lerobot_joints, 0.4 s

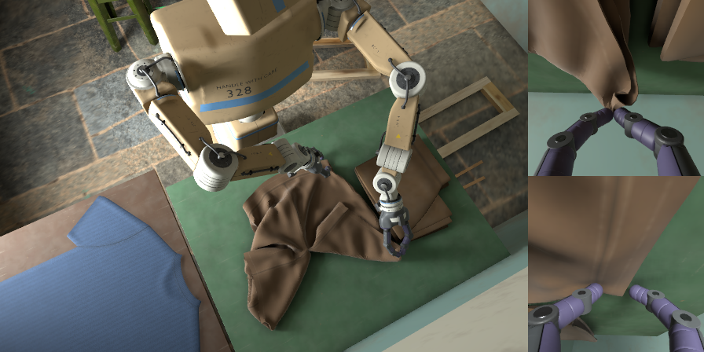R joints 93 -7 -116 88 -29 -2 5, 332 138 17, 0 58 -82, -100 0 0, 28, tips 0 -23 146, 0 22 147. L joints 94 15 -123 64 -24 -24 48, 697 183 79, 81 -8 -59, 5 100 -8, 0, tips 0 6 147, 0 -11 148. Torso joints 449. Base. Camera 635 -254 1159, -29 15 -94, 44 90 1
{"right_j1.pos": 93.0, "right_j2.pos": -6.9, "right_j3.pos": -115.9, "right_j4.pos": 87.9, "right_j5.pos": -28.9, "right_j6.pos": -1.5, "right_j7.pos": 5.1, "right_grip.pos": 22, "right_thumb_x.pos": 0.0, "right_thumb_y.pos": -22.6, "right_thumb_z.pos": 146.4, "right_index_x.pos": 0.0, "right_index_y.pos": 22.0, "right_index_z.pos": 146.7, "left_j1.pos": 94.1, "left_j2.pos": 14.9, "left_j3.pos": -122.5, "left_j4.pos": 63.6, "left_j5.pos": -23.5, "left_j6.pos": -24.3, "left_j7.pos": 48.3, "left_grip.pos": 0, "left_thumb_x.pos": 0.0, "left_thumb_y.pos": 5.7, "left_thumb_z.pos": 146.8, "left_index_x.pos": 0.0, "left_index_y.pos": -10.7, "left_index_z.pos": 148.2, "t1.pos": 448.6, "forward.pos": 0.0, "left.pos": 0.0, "turn_left.pos": 0.0}

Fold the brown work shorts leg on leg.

{"right_j1.pos": 92.9, "right_j2.pos": -7.0, "right_j3.pos": -115.9, "right_j4.pos": 87.7, "right_j5.pos": -28.9, "right_j6.pos": -1.3, "right_j7.pos": 5.1, "right_grip.pos": 10, "right_thumb_x.pos": 0.0, "right_thumb_y.pos": -14.0, "right_thumb_z.pos": 146.6, "right_index_x.pos": 0.0, "right_index_y.pos": 14.4, "right_index_z.pos": 146.7, "left_j1.pos": 94.1, "left_j2.pos": 15.0, "left_j3.pos": -122.5, "left_j4.pos": 63.7, "left_j5.pos": -23.5, "left_j6.pos": -24.3, "left_j7.pos": 48.3, "left_grip.pos": 0, "left_thumb_x.pos": 0.0, "left_thumb_y.pos": -8.5, "left_thumb_z.pos": 139.7, "left_index_x.pos": 0.0, "left_index_y.pos": 12.3, "left_index_z.pos": 137.1, "t1.pos": 448.5, "forward.pos": 0.1, "left.pos": 0.0, "turn_left.pos": 0.0}
